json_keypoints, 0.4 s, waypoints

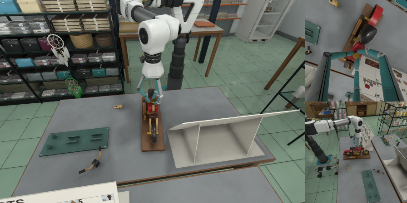R 706 -353 978, 0 0 -100, 11 99 0, 17, tips 0 -15 198, 14 2 198, -13 10 198. Base. Camera 1154 -423 1411, -71 11 -69, 15 99 0
{"arm": {"points": [705.7, -353.2, 1097.8, 703.6, -371.5, 977.8, 707.7, -334.6, 977.8], "thumb": [0.0, -14.6, 197.8], "index": [13.9, 2.0, 198.1], "middle": [-12.6, 10.3, 198.5]}, "base": [0.0, 0.0, 0.000]}

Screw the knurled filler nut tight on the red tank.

{"arm": {"points": [707.6, -352.3, 1099.1, 705.4, -370.8, 979.1, 709.7, -333.3, 979.2], "thumb": [0.0, -15.9, 197.9], "index": [14.7, 2.5, 198.1], "middle": [-13.4, 11.0, 198.4]}, "base": [0.1, -0.1, 0.000]}
